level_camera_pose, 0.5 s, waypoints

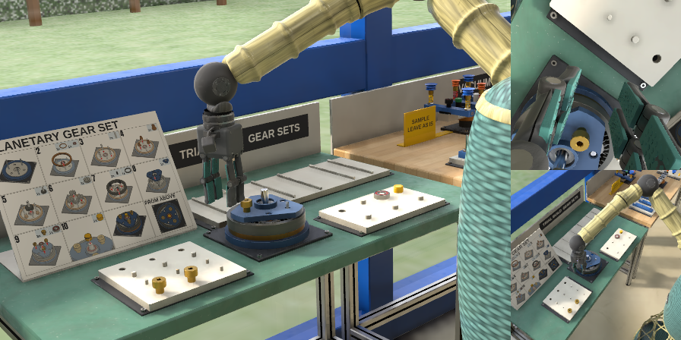R -91 475 1460, 1 100 0, -85 0 53, 42. Camera 615, -2 28 96, 100 6 0
R477619615501600500415500553042

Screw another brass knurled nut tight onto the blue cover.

R462623589500600500400500496042
